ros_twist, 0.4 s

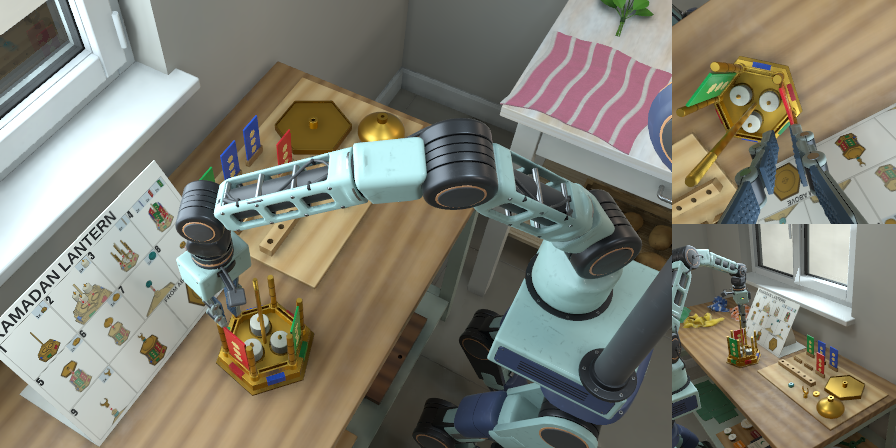R 515 341 184, 1 0 -100, 26 97 0, 18. Base. Camera 70 757 1242, 29 -51 -81, -87 -50 1

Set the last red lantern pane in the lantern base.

twist: {linear: {x: 0.090, y: -0.218, z: 0.003}, angular: {x: 0.00, y: -0.01, z: -0.70}}
gripper: {position: 0.024}
cmd_vel: {linear: {x: 0.000, y: 0.000}, angular: {z: 0.000}}
